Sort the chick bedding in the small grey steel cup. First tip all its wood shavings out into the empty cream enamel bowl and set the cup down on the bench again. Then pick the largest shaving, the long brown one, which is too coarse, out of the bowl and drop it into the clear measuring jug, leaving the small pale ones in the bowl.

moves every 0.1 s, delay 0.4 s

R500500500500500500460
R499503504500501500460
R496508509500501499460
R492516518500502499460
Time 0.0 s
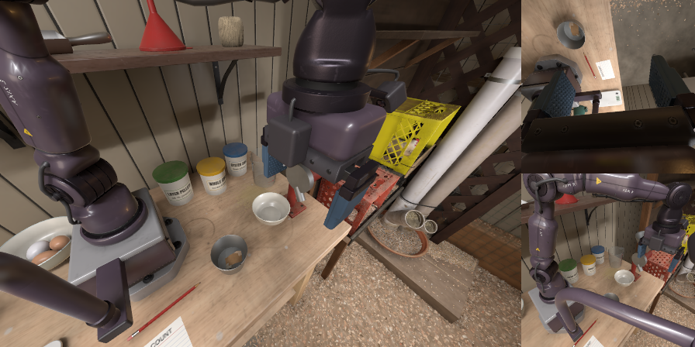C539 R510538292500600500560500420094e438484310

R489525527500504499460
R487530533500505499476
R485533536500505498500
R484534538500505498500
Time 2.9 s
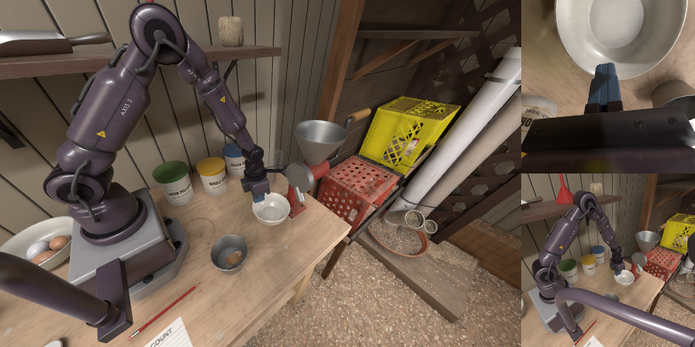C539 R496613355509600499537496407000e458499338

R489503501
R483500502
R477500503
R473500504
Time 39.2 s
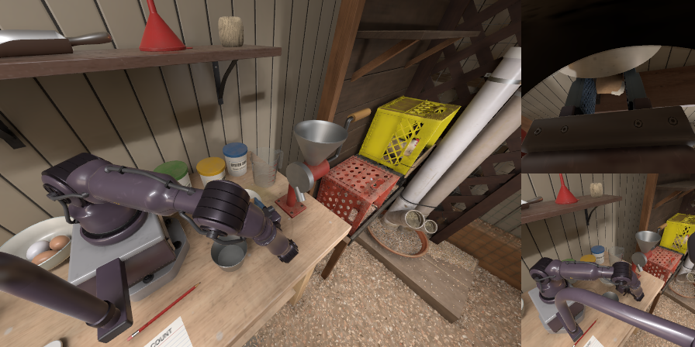C539 R487612351442493581419500441036e483549295

hold
hold
hold
hold
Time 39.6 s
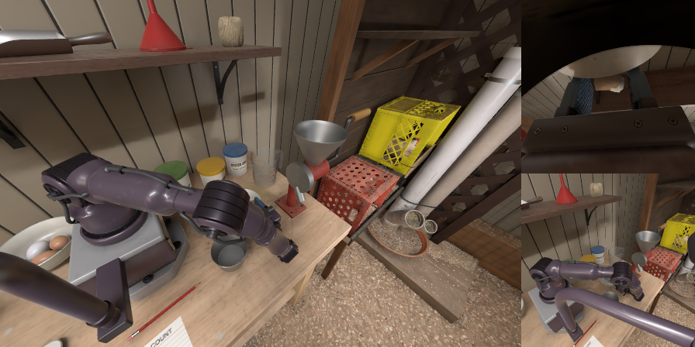C539 R487612351442493581419500441052e483549295

hold
hold
hold
hold
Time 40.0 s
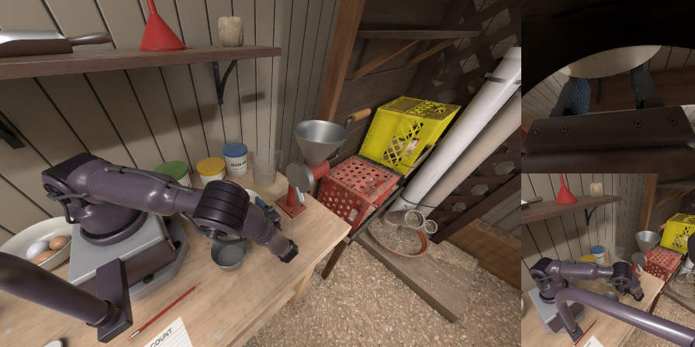C539 R487612351442493581419500441052e483549295

hold
hold
hold
hold
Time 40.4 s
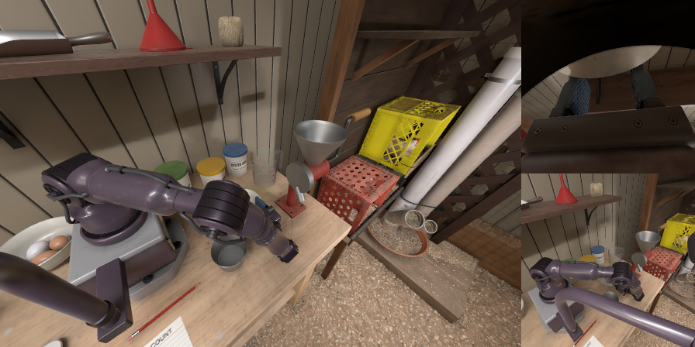C539 R487612351442493581419500441052e483549295

hold
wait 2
R500498500498501499460
R499496500495503497460e500484504
R498494499492505495460e499472507
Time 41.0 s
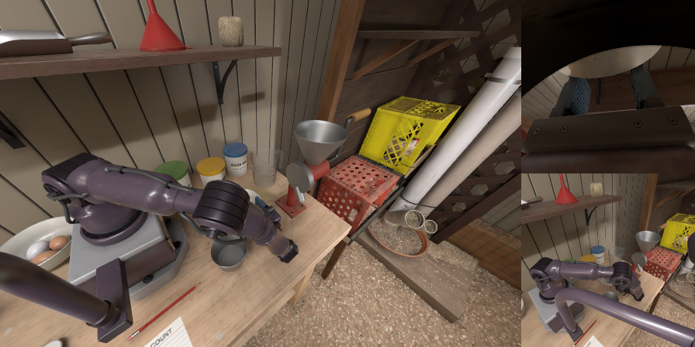C539 R487612351442493581419500441052e483549295

R498493499489506494478e496466505
R498492499487508493500e493462506
R498491499487508492500e491460510
R497491498487508492500e489462509
R497492498488507493500
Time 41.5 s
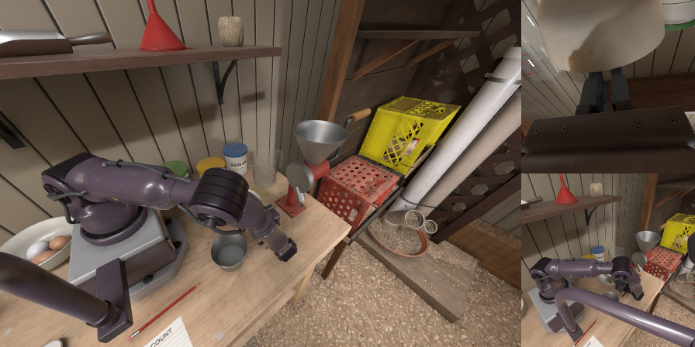C539 R487610350445501583417499445000e482543296

R498494499491505495500
R499495499494504497500
hold
hold
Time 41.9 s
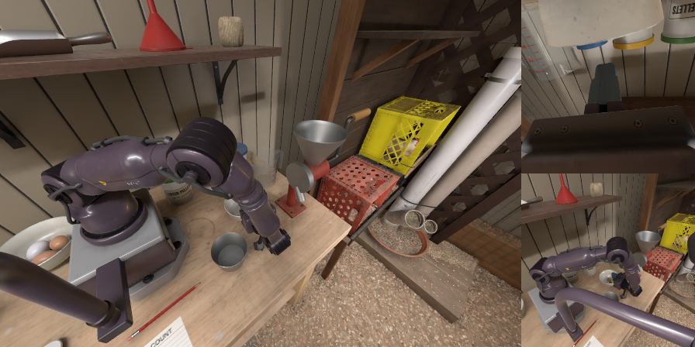C539 R486607350457523587410500456000e479526299

hold
R500500500500499500500
R497500501500497498500
R493501501499494496500
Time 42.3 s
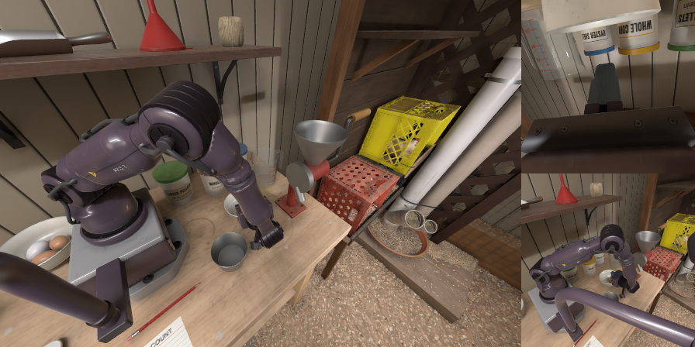C539 R485604349464534587408500461000e475518300

R488501502499489494500e499497502
R483502501499484491500e498496501
R480503500499479487500e497494502
R478504499499475484500e496492505
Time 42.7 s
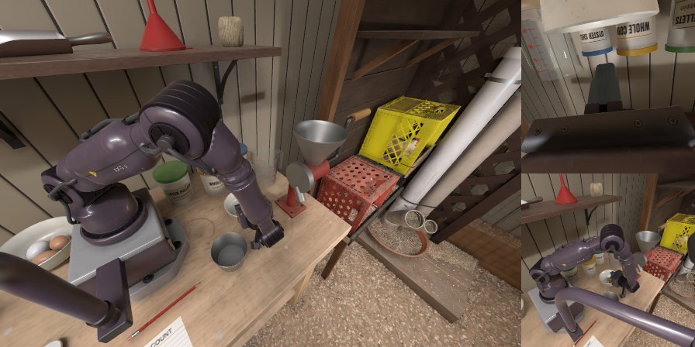C539 R484605350462535585409502459000e475518300

R478504497500471482500e496491506
R480505494501468480500e495491506
R483506492502464478500e495490506
R487507491504461476500e494490507
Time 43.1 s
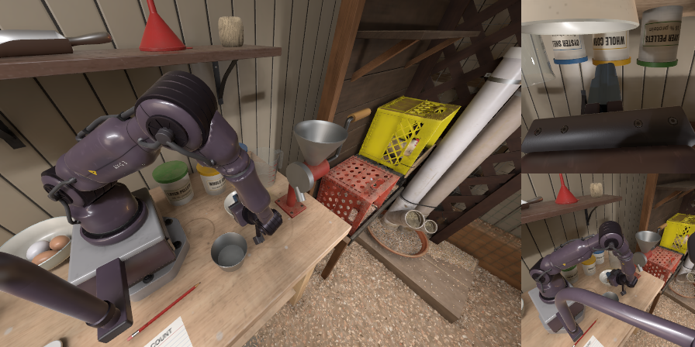C539 R476606350447544572424514436000e474516302

R493507491505459475500e494489508
R500506492506458474500e493489507
R506505495508456474500e492489507
R511503498508456475500e492489507
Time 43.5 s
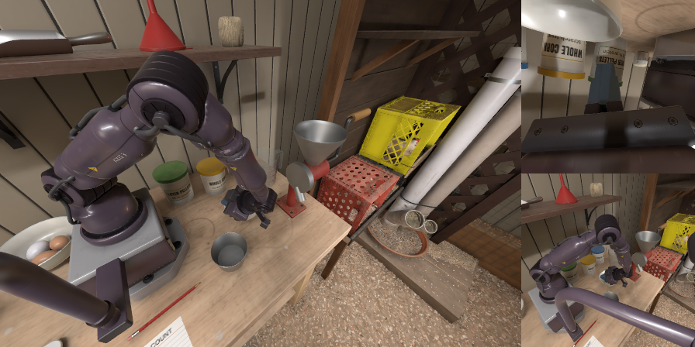C539 R468608347434562543473533410000e472512304

R514501503508457476500e492489507
R517498507508458478500e492490507
R518496511508459480500e493491506
R517495514508463481500e493492505
